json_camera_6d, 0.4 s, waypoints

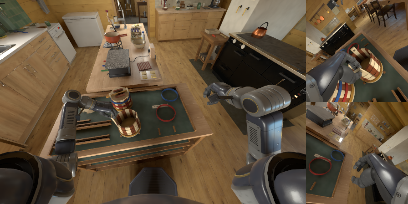R 270 -14 500, 0 44 90, 1 -90 44, 23, tips 15 28 124, 24 66 125, 7 66 125, -10 40 66, -22 39 59. L -266 95 661, 12 61 78, -98 20 -1, 5, tips 15 -37 124, 24 -56 125, 6 -56 125, -10 -43 56, -22 -41 51. Base. Head 0 52. Camera 771, 0 -62 -78
{"right": {"position": [0.270, -0.014, 0.500], "rotation": [-1.000, -0.008, 0.000, 0.007, -0.899, 0.439], "gripper": 0.023, "thumb": [0.015, 0.028, 0.124], "index": [0.024, 0.066, 0.125], "middle": [0.007, 0.066, 0.125], "ring": [-0.010, 0.040, 0.066], "little": [-0.022, 0.039, 0.059]}, "left": {"position": [-0.266, 0.095, 0.661], "rotation": [0.160, 0.765, -0.624, -0.980, 0.200, -0.006], "gripper": 0.005, "thumb": [0.015, -0.037, 0.124], "index": [0.024, -0.056, 0.125], "middle": [0.006, -0.056, 0.125], "ring": [-0.010, -0.043, 0.056], "little": [-0.022, -0.041, 0.051]}, "base": [0.000, 0.000, 0.000], "head": [0.002, 0.900]}

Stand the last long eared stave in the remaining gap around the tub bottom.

{"right": {"position": [0.270, -0.014, 0.501], "rotation": [-1.000, -0.008, 0.000, 0.007, -0.898, 0.439], "gripper": 0.023, "thumb": [0.015, 0.028, 0.124], "index": [0.024, 0.066, 0.125], "middle": [0.007, 0.066, 0.125], "ring": [-0.010, 0.041, 0.065], "little": [-0.022, 0.039, 0.059]}, "left": {"position": [-0.251, 0.102, 0.676], "rotation": [0.161, 0.765, -0.623, -0.986, 0.155, -0.064], "gripper": 0.000, "thumb": [0.016, -0.047, 0.120], "index": [0.023, -0.050, 0.123], "middle": [0.006, -0.051, 0.123], "ring": [-0.010, -0.042, 0.056], "little": [-0.021, -0.041, 0.052]}, "base": [0.000, 0.000, 0.000], "head": [0.003, 0.900]}
